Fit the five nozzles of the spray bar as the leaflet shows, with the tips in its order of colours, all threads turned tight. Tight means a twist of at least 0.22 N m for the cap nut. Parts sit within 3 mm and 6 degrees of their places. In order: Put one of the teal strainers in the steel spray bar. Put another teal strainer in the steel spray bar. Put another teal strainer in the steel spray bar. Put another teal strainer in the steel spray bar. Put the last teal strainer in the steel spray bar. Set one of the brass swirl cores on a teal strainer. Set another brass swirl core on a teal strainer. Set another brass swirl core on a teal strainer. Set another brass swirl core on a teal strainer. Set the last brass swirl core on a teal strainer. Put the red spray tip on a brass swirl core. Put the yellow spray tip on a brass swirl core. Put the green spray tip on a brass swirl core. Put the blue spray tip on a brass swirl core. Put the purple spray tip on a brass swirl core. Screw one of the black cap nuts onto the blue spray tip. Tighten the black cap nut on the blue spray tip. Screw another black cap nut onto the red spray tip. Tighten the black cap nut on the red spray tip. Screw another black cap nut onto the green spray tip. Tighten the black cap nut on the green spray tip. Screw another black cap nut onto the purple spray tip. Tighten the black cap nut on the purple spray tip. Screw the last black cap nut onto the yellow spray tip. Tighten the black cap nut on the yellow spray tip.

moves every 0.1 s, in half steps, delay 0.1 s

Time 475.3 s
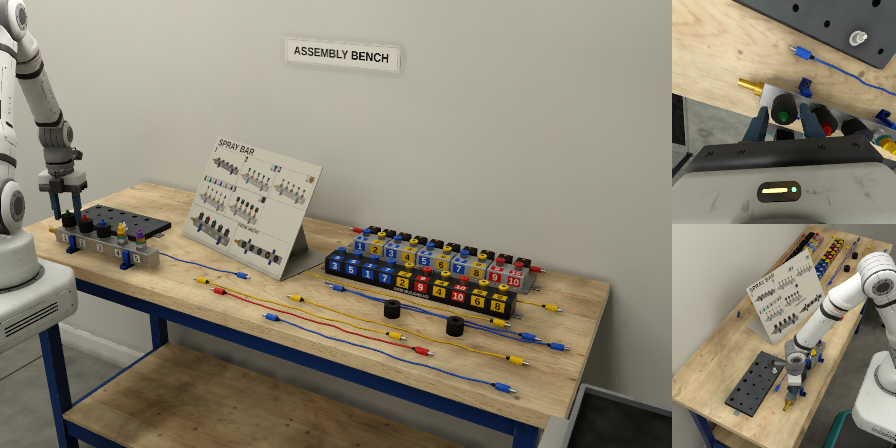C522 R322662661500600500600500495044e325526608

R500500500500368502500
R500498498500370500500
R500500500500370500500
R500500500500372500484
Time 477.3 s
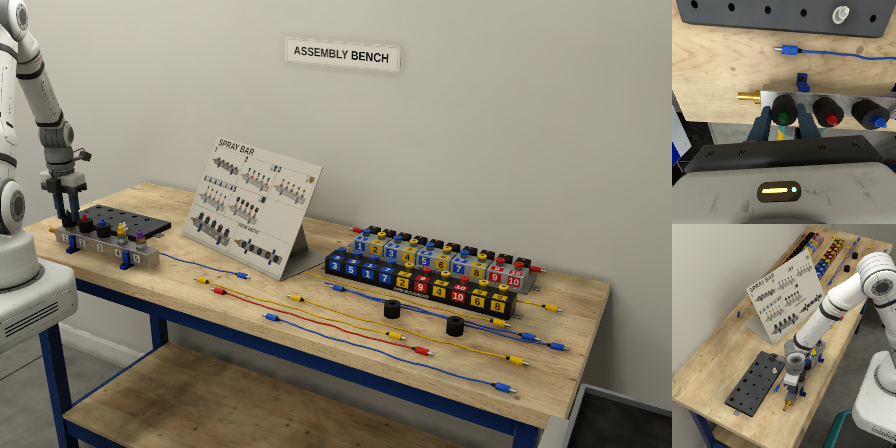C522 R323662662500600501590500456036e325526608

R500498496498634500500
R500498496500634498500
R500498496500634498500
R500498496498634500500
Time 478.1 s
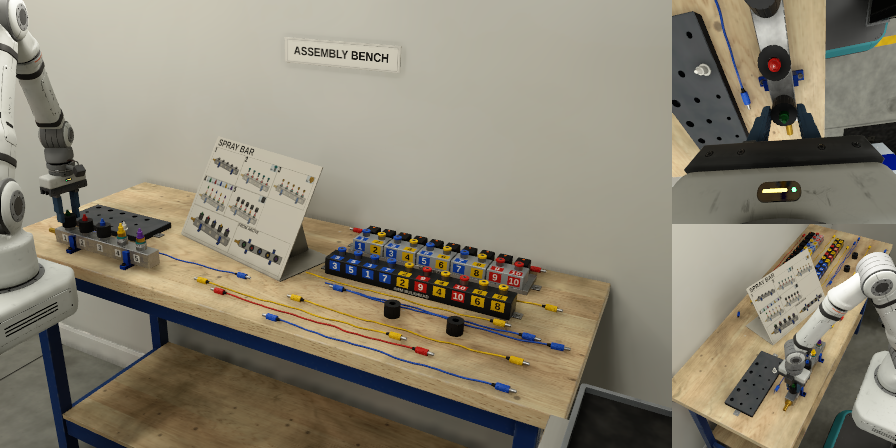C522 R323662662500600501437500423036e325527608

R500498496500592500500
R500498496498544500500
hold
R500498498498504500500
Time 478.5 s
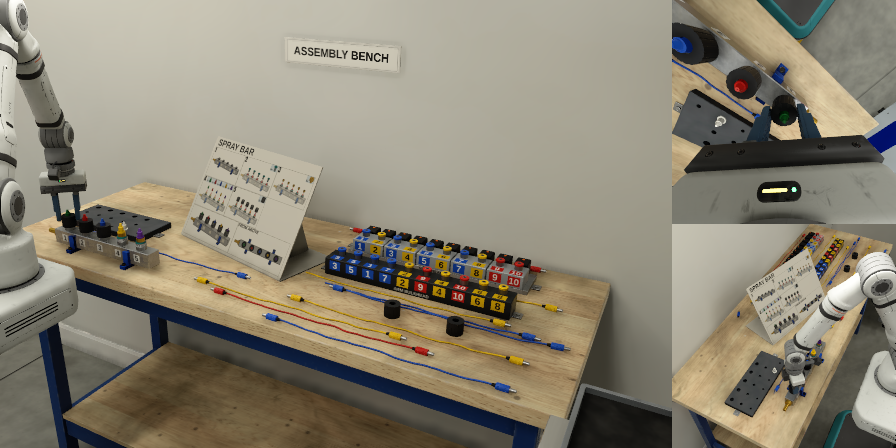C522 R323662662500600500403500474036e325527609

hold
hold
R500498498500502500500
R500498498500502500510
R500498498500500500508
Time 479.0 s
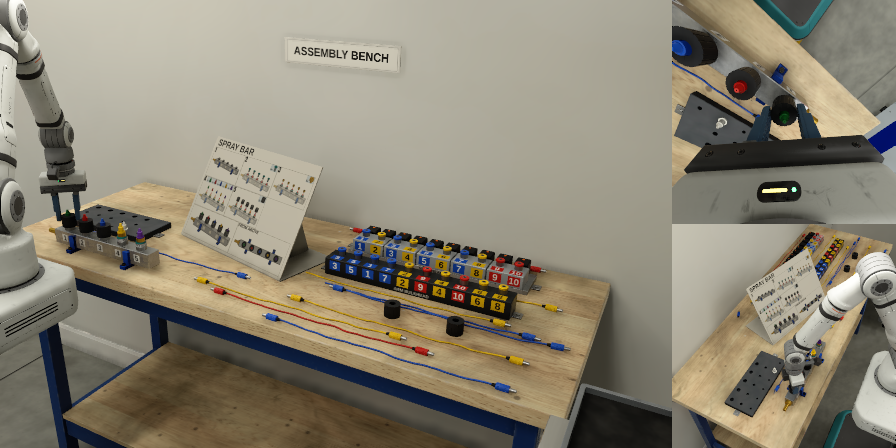C522 R323662662500600500403500475036e325527609

hold
hold
R500500500500498500500
R500500500500460500500
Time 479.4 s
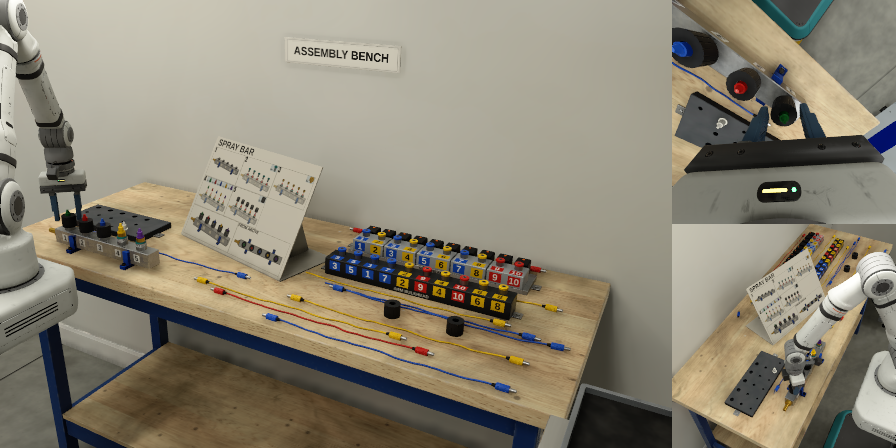C522 R323662661500600500403500475044e325527608

R500500500500412500500
R498500500500380500500
R498500500500372500500
R500498500500370502500
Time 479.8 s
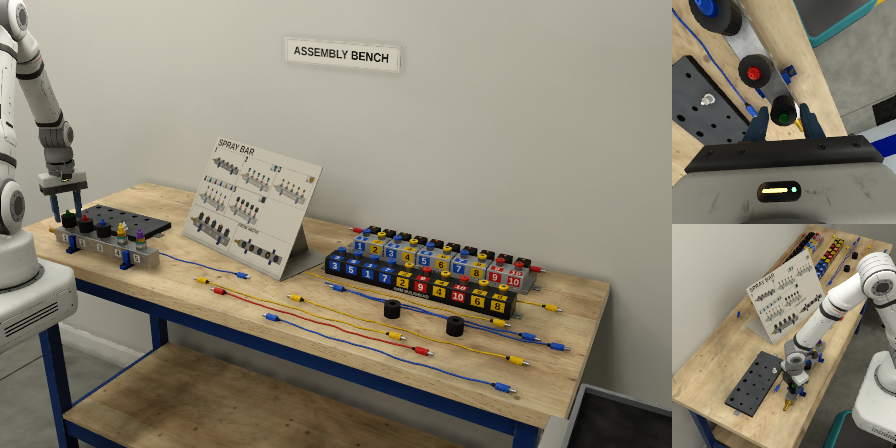C522 R322662661500600500426500433044e325527609

R502498500498368502500
R502498500500368500500
R500500500500370500500
R498500500500370500500
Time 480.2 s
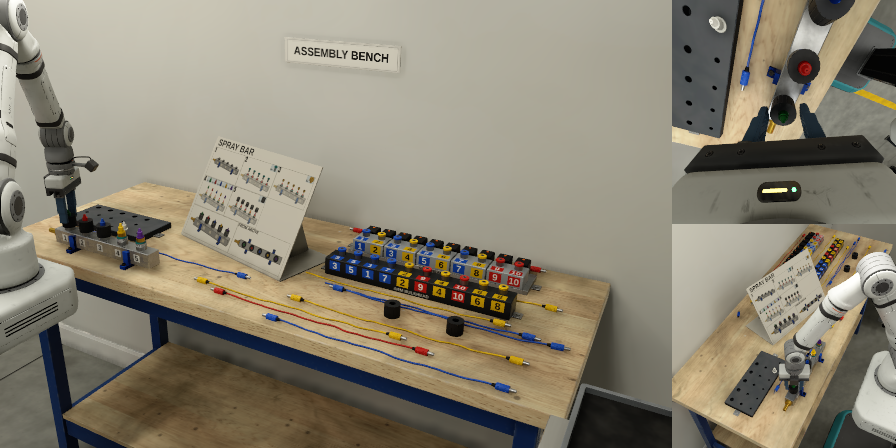C522 R323662661500600500507500400044e325527608

R500500500498370500500
R500500500500370500500
R500500500500370502500
R500500500500370502500
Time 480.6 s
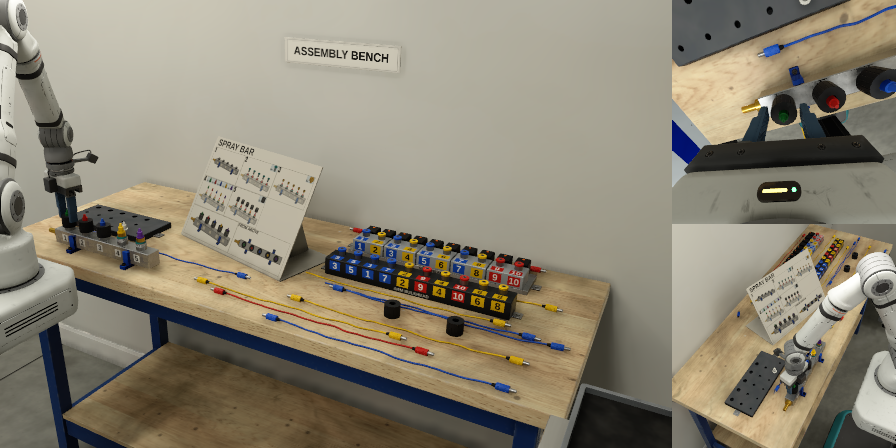C522 R322662661500600500582500443044e325527608

R500500500498370500500
R500500500500370500500
R500498498500368500500
R500498498500368500500
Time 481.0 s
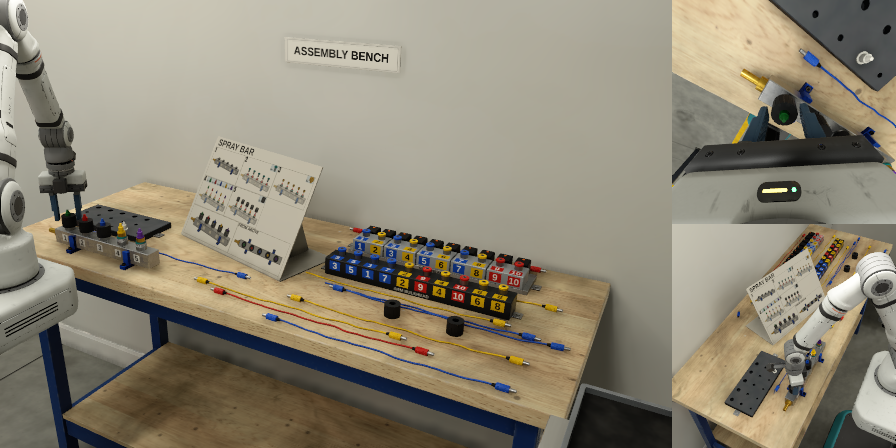C522 R322662661500600500596500528044e325527609

R500500500500370500500
R500500500500370502500
R500500500500372502484
R500500500500410500500
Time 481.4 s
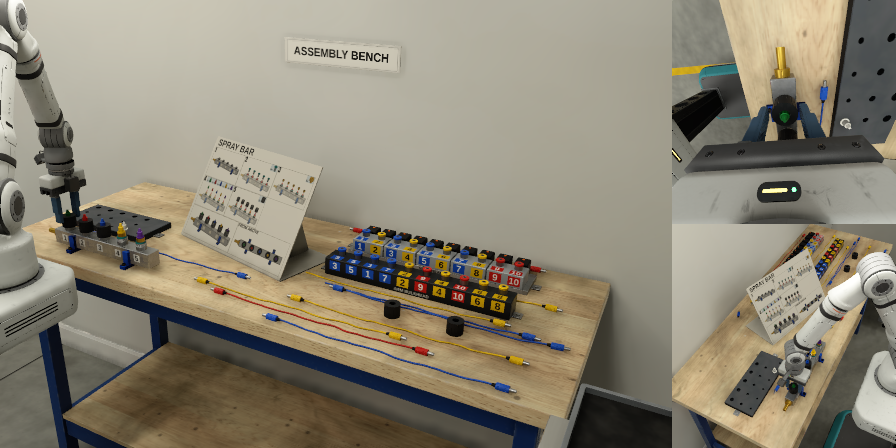C522 R322662661500600500537500593044e325527608

R500500500500458498500
hold
hold
hold
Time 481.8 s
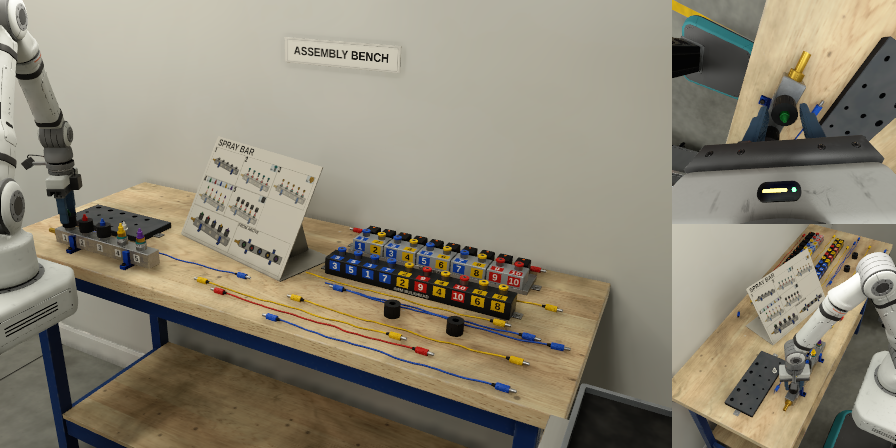C522 R322662661500600500497500600044e325527608

hold
hold
R500500498500504500500
R500500498500540500500
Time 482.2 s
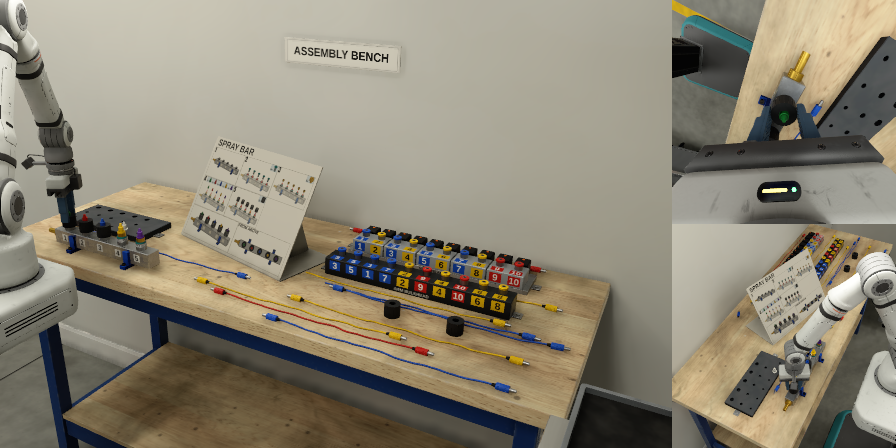C522 R322662662500600500498500600035e325527608

R500500498500588500490
R500500498500620500500
R500500498500628500500
R500500498500630500500
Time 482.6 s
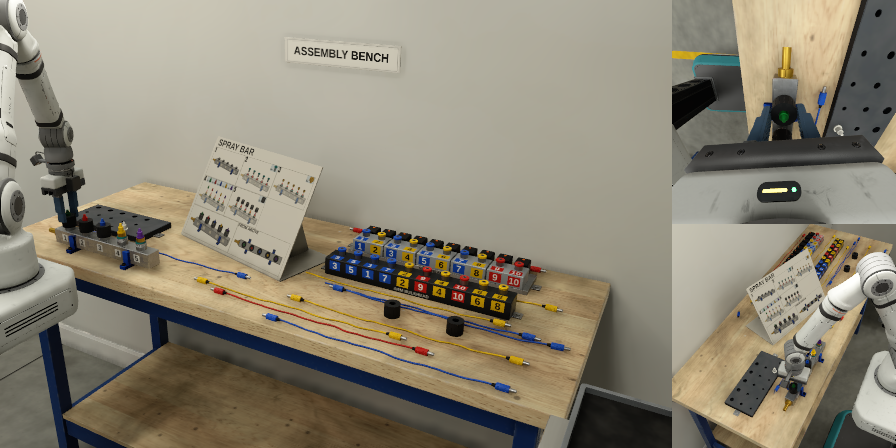C522 R322662662500600500545500590035e325527609

R500500498500632500500
R500500498500632500500
R500500498500630498500
R500498498500630498500
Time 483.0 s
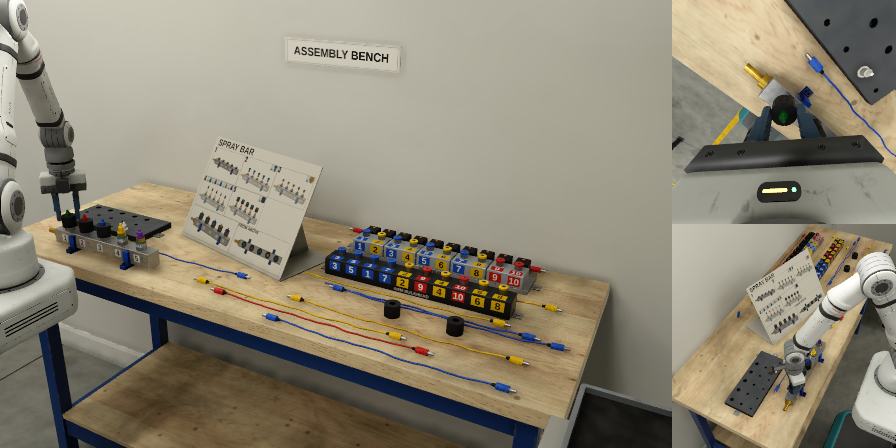C522 R323662662500600500598500522035e325527609

R500498498500632498500
R500498498500632498500
R498498498500630498500
R498498498500630498500
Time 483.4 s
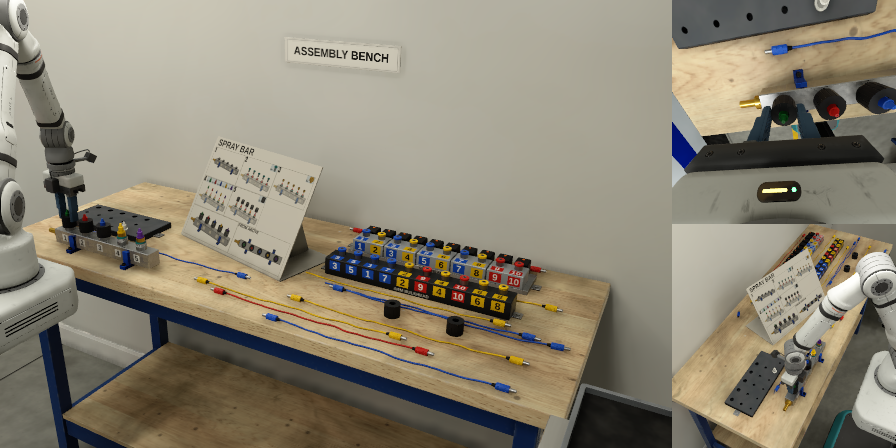C522 R323662662499600500578501438035e325527609

R498498498498630498500
R498498498498632498500
R498498498498632500500
R498498498498630500500
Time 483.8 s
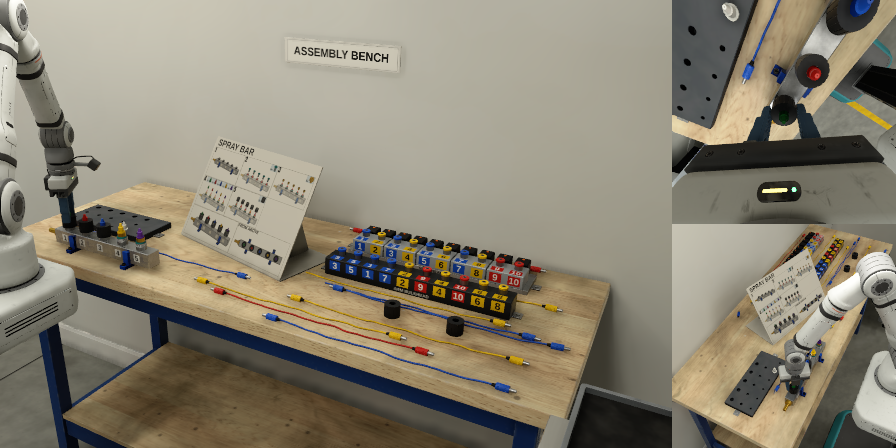C522 R323662662500600501501501400035e325527609

R498498498498628500500
R498498498500608500500
R500498498500582500500
R500498498498552500490
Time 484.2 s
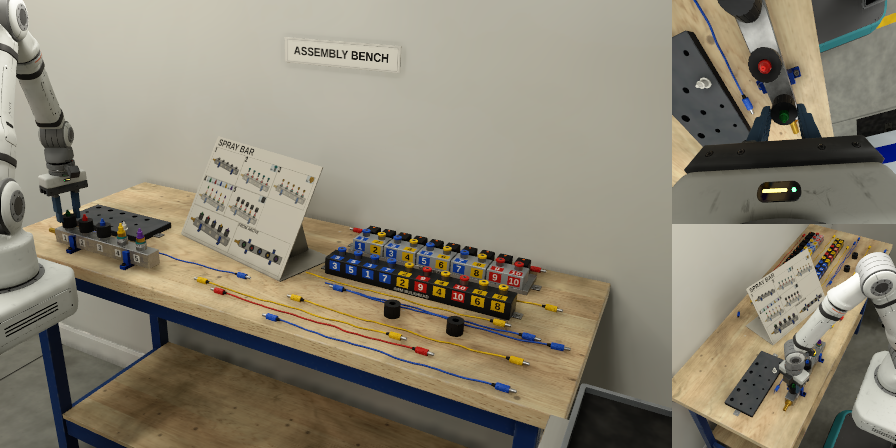C522 R322662662500600501427500431037e325527609

R500498498498534500500
R498498498500518500500
hold
R500498498500502500500
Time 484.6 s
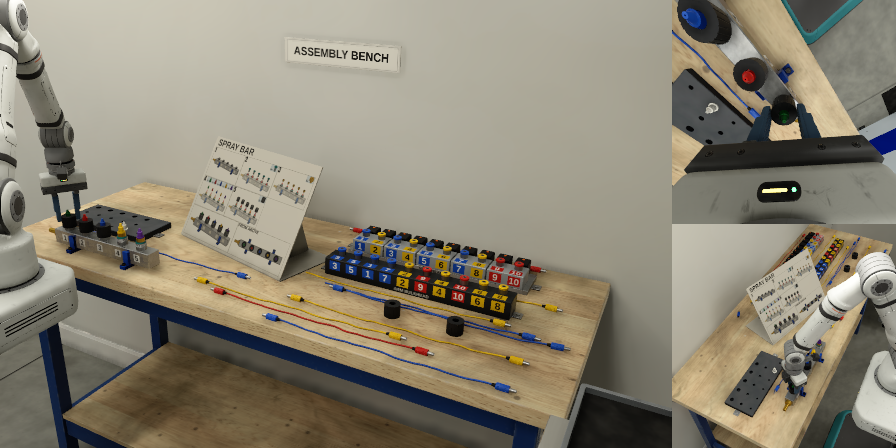C522 R323662662500600500412500453036e325527609

hold
hold
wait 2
R500498498500526500500
R500498498500546500500
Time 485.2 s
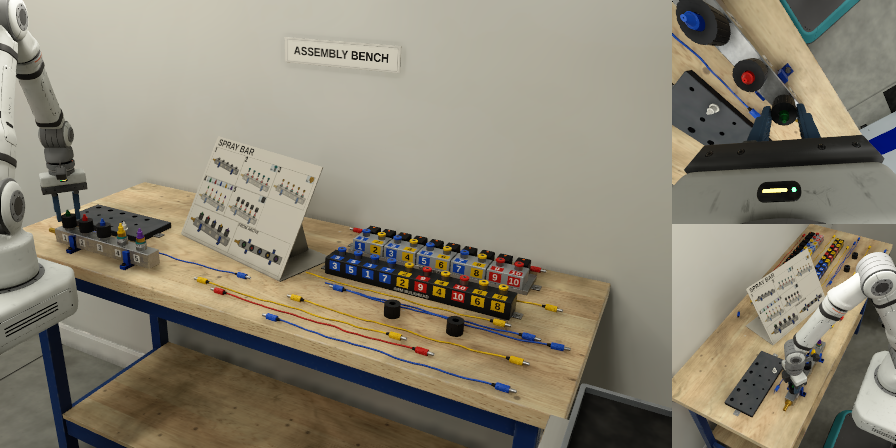C522 R323662662500600500411500454035e325527609

R498498498500544500500
R498498500500528500500
hold
R498498500500506500500
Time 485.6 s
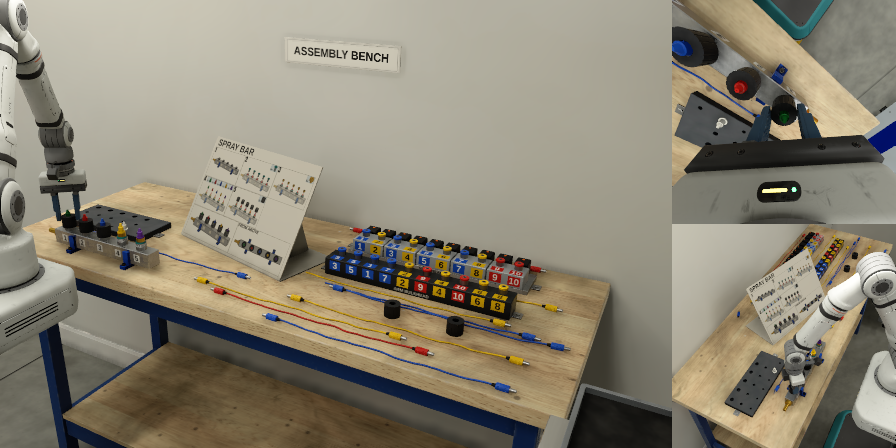C522 R323662661500600500403500476036e325526608

hold
hold
R498498498500502500511
hold
